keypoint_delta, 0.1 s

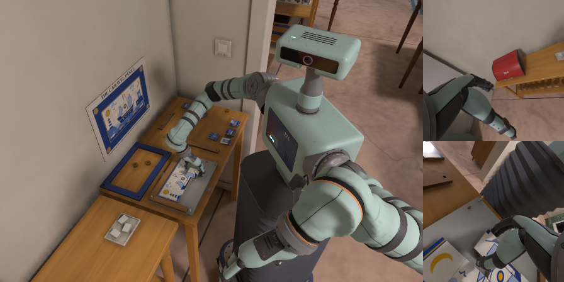R -81 1062 903, -15 99 6, 92 16 -36, 58, tips 13 5 104, 18 75 105, 3 76 105. L 69 517 219, 0 100 0, 95 0 31, 81, tips 13 10 103, 18 -89 104, 3 -90 105. Base. Camera 1092, 0 70 72, 100 0 0

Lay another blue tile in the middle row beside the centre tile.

R495500501495495503486500507t500499500i500499500m500497500 L500500500500500500500500500 B500500500
